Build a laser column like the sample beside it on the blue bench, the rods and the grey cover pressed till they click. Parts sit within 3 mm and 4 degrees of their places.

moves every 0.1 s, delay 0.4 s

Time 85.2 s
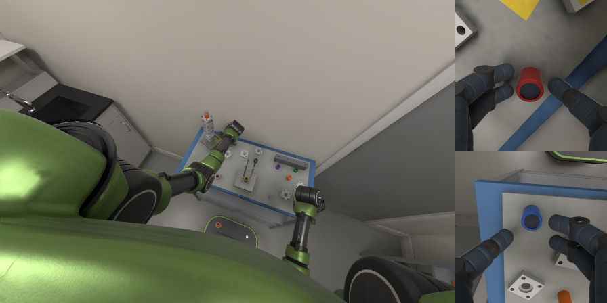C561 R597710282500600500402500517035t500473645i512526646m488525647e548655205 L507721394500600500483500598031t500525645i512476647m488476647e472647301

Lt500496499i500502499m500503499
Lt500493497i500505498m500505498
L499498499
L501492497500501500500t500494498
L503486493500503500500i500505499m500505499
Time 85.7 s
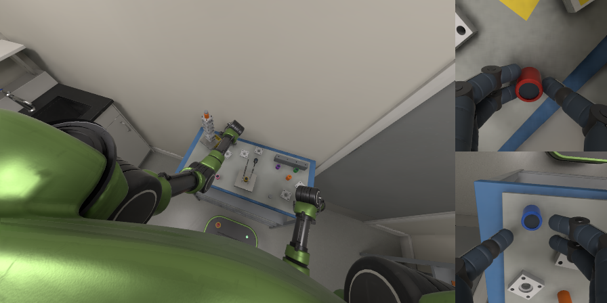C561 R597710282500600500402500517035t500473645i512526646m488525647e548655205 L507721394500600500483500598020t500519645i512482647m488482647e472647301

L510484483500510500500
L517485473500517500500i500506498m500506498
L528486464500525500500t500494498
L537485460500529500500
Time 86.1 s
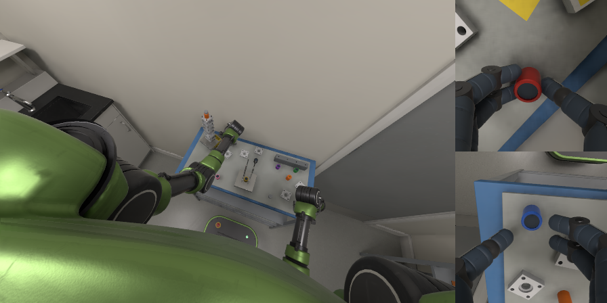C561 R597710282500600500402500517035t500473645i512526646m488525647e548655205 L506721394500600500483500598017t500517644i512482646m488482646e471647300

L539487459500530500500t500493498
L537490462500528500500
L530494468500523500500
L523496474500518499500
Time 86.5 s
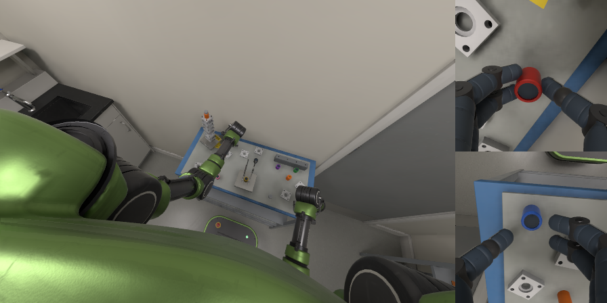C561 R597710282500600500402500517035t500473645i512526646m488525647e548655205 L511716387500600500498500600017t500517644i512483646m488483646e470650294

L514498483
hold
hold
hold
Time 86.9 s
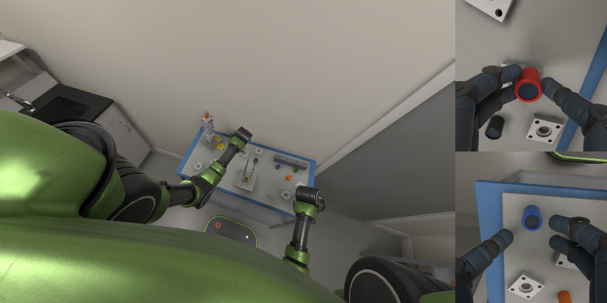C561 R597710282500600500402500517035t500473645i512526646m488525647e548655205 L522713376499600500527500596017t500517645i512483646m488483646e469653287

hold
L499499499
hold
L499502499
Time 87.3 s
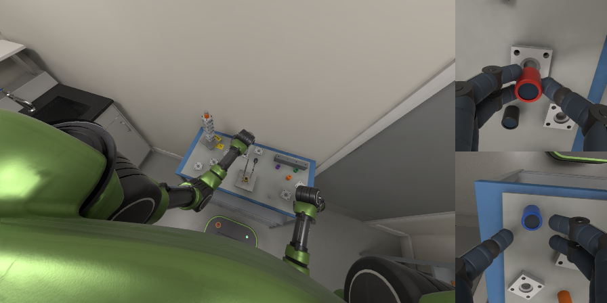C561 R597710282500600500402500517035t500473645i512526646m488525647e548655205 L528712371500600500538500592017t500517645i512483646m488483646e469653285

L499509499
L499514500
L499516500
L499514500500501500500
L499512500
L499508500
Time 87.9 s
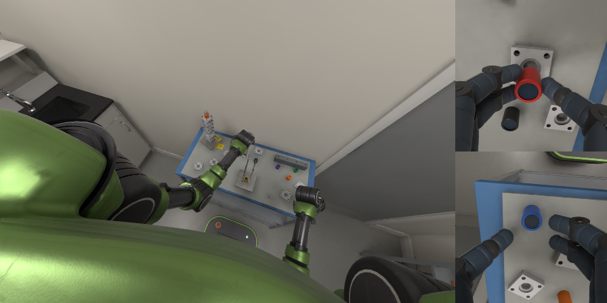C561 R597710282500600500402500517035t500473645i512526646m488525647e548655205 L527714371500600500538500592017t500517645i512483646m488483646e469653285

hold
hold
L499500499
hold
